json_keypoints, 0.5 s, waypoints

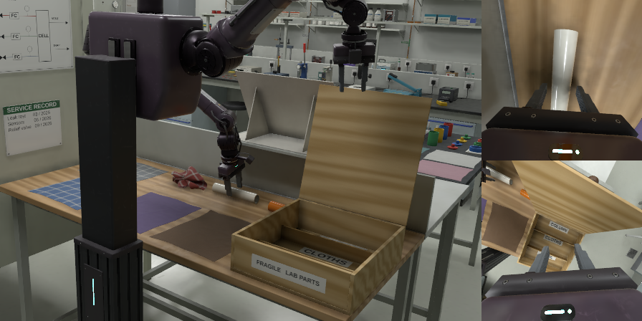R 394 -466 1355, 17 0 -99, 49 -87 9, 50. L 547 39 889, 25 0 -97, -97 0 -25, 58. Base. Camera -991 -1043 1544, 79 54 -28, 58 -82 4
{"right": {"points": [373.5, -465.9, 1473.2, 377.0, -435.8, 1352.0, 411.1, -496.3, 1357.9]}, "left": {"points": [516.8, 38.5, 1004.6, 509.6, 38.5, 878.6, 585.1, 38.6, 898.5]}, "base": [0.0, 0.0, 0.000]}

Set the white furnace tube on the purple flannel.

{"right": {"points": [373.5, -465.9, 1473.2, 376.9, -435.7, 1352.0, 411.1, -496.2, 1357.9]}, "left": {"points": [518.6, 37.9, 993.1, 513.6, 38.6, 867.5, 586.1, 38.5, 887.0]}}
